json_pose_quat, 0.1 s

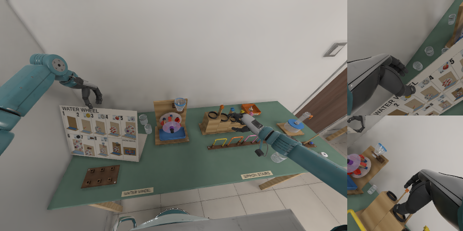R 488 -355 981, 63 31 -71, 64 31 71, 38, tips 15 10 124, 15 83 125, 7 44 74. L 606 338 1069, -26 4 -97, -94 21 26, 43, tips 15 -18 125, 21 -75 125, 4 -75 125. Base. Head -6 46. Camera 123 -9 1446, 69 -7 -72, -10 -99 0
{"right": {"position": [0.488, -0.355, 0.981], "rotation": [0.202, 0.489, 0.784, 0.325], "gripper": 0.038, "thumb": [0.015, 0.010, 0.124], "index": [0.015, 0.083, 0.125], "middle": [0.007, 0.044, 0.074]}, "left": {"position": [0.606, 0.338, 1.069], "rotation": [0.087, 0.622, -0.772, -0.097], "gripper": 0.043, "thumb": [0.015, -0.018, 0.125], "index": [0.021, -0.075, 0.125], "middle": [0.004, -0.075, 0.125]}, "base": [0.000, 0.000, 0.000], "head": [-0.104, 0.803]}

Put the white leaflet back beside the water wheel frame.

{"right": {"index": [0.015, 0.082, 0.125]}, "left": {"position": [0.602, 0.339, 1.057], "rotation": [0.109, 0.626, -0.768, -0.081], "gripper": 0.033, "thumb": [0.015, -0.023, 0.125], "index": [0.021, -0.071, 0.125], "middle": [0.004, -0.071, 0.125]}}
